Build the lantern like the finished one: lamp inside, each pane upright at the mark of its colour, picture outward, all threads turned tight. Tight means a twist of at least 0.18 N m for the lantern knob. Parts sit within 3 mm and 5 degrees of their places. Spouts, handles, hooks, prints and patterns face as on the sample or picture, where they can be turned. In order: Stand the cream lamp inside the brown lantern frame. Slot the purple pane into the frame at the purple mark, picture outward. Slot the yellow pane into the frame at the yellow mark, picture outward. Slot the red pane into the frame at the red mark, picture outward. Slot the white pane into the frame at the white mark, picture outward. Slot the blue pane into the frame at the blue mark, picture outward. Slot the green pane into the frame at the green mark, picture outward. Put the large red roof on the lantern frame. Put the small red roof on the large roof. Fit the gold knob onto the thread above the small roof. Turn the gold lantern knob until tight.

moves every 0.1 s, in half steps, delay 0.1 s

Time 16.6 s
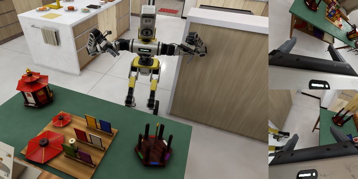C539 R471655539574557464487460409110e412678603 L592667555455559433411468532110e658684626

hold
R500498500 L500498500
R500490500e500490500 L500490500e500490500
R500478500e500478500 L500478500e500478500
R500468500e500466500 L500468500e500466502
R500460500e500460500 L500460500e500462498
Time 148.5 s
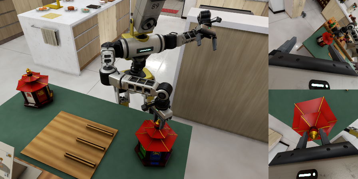C539 R532674399500600500440500580040e470624433 L608614496498559419408468479110e626631590

R500502500500396500500
R500500500500396500500
R500500500500396500500
R500500500500396500500
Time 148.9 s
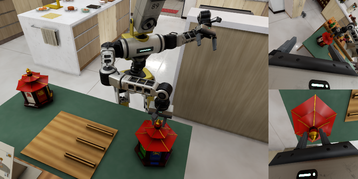C539 R533674399500600500401500516040e470624433 L608614496498559419408468479110e626631590

R500500500500396500500
R500500500500396500500
R500500500500396502500
R500500500500396502500
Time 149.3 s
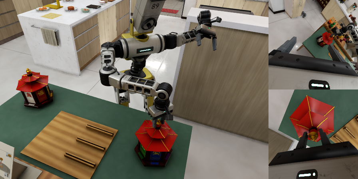C539 R532674399500600499418499442040e469625433 L608614496498559419408468479110e626631590

R500498500500396500500
R500498500502396500500
R500500500502396500500
R500502500500396500500
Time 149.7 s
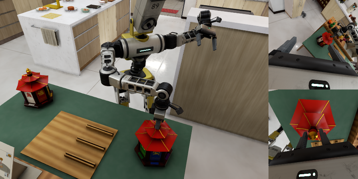C539 R533674399499600500482499402040e470625433 L608614496498559419408468479110e626631590

R500500498500396500500
R500500500500396500500
R500500500502396500500
R500500500502396500500
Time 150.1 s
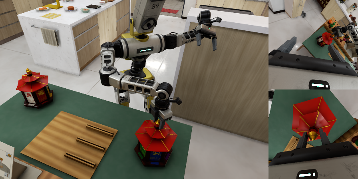C539 R532674399500600500564500423040e470625433 L608614496498559419408468479110e626631590

R500500500500398500500
R500500500500416500500
R500500500500440502500
R500500500500468500500
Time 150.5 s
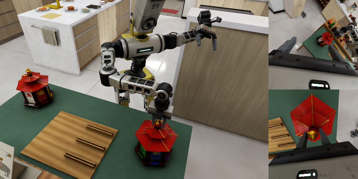C539 R532674399500600500595500470040e469625433 L608614496498559419408468479110e626631590

R500500500500490500500
hold
R500500500500500500480
hold
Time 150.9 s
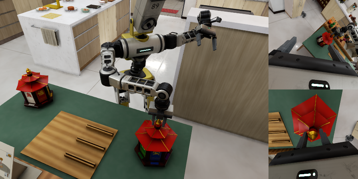C539 R533674399499600500598501479038e470625433 L608614496498559419408468479110e626631590

hold
hold
R502500500500500500491
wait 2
R502500500500522500500
R502500500500548500500
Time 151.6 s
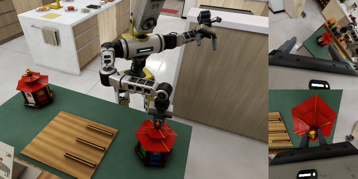C539 R532674399499600500597501477029e470625433 L608614496498559419408468479110e626631590

R502500500500574500500
R502500500498594500500
R502500500498604500500
R502500500498606500500
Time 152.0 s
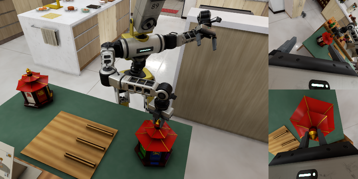C539 R532674399499600500576500435029e470625433 L608614496498559419408468479110e626631590

R504500498498606498500e500492500
R504500498498606498500
R504500498498606500500
R504500498498606500500
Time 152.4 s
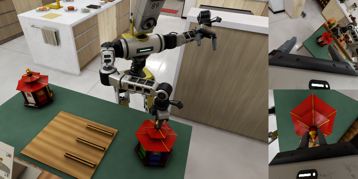C539 R532674399499600500508500400029e470624433 L608614496498559419408468479110e626631591

R504500498496606500500
R503500496496606500500
R503500496496606500500
R503500496496606500500
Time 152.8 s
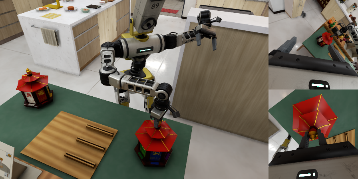C539 R532674399499600501436500423029e470624433 L608614496498559419408468479110e626631591

R501500496496606500500
R501500496496606502500
R501500496496606502500
R501500496498606502500
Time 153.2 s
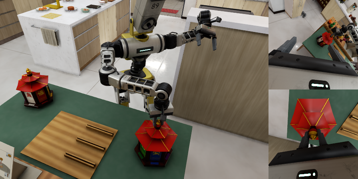C539 R532674399500600501401500489029e469624433 L608614496498559419408468479110e626631591

R501500496498606502500
R500500496498606502500
R500500496500606502500
R500500496500606502500
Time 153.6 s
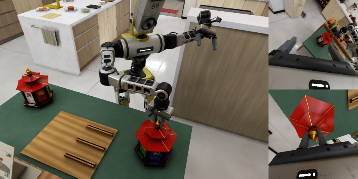C539 R533674399500600499422501562029e469624433 L608614496498559419408468479110e626631591

R500500496500606502500
R500500496500602502500
R500500496500586502500
R500500498500562500512
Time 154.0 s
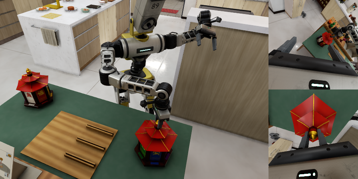C539 R533674399500600499486501599029e469624433 L608614496498559419408468479110e626631591

R500500498500534500500
hold
hold
R500500500500498500500
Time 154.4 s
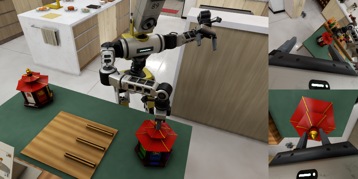C539 R533674398500600499515501599041e469624433 L608614496498559419408468479110e626631591

R500500500500480500500
R500500500500456500500
R500500500500428500500
R498500500502408502500
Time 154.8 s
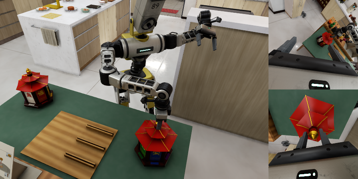C539 R533674399500600499499501600041e469624433 L608614496498559419408468479110e626631591

R500500500502398502500
R500500500500396500500
R500500500500396500500
R500500500500396500500
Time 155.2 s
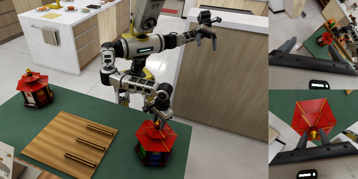C539 R533674399499600500433500575041e470624433 L608614496498559419408468479110e626631591

R500500500500396500500
R500500500500396500500
R500500500502396500500
R500500500502396500500
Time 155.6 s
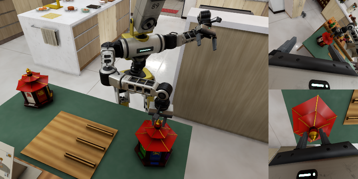C539 R532674399499600499400499507041e469625433 L608614496498559419408468479110e626631591

R500500500500398500500
R500500500500398500500
R500500500500396500500
R500500500500396500500
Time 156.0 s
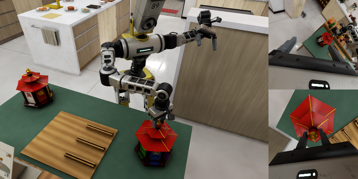C539 R532674399499600500423499436041e470625433 L608614496498559419408468479110e626631591

R500500500500396500500
R500500500500396500500
R500500500500396500500
R500500500502396500500
